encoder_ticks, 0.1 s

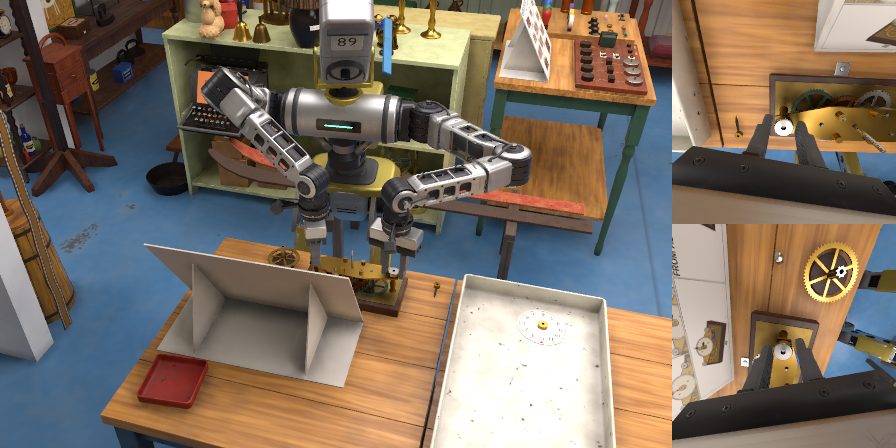R joints 126 3 -129 94 -50 58 139, 415 1 90, 0 0 -100, -95 -30 0, 32. L joints 96 47 -94 106 94 -90 -137, 434 191 90, 0 0 -100, -27 -96 0, 32. Torso joints 303. Base. Camera 1556 278 1049, -79 -16 -59, -19 98 0
3476,2085,581,3121,1474,2706,3632,32,3143,2582,981,3250,3122,1029,484,32,303,0,0,2048

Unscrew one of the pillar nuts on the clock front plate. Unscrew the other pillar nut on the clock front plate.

3496,2066,552,3116,1518,2689,3797,32,3133,2582,993,3249,3117,1022,290,32,303,0,0,2048
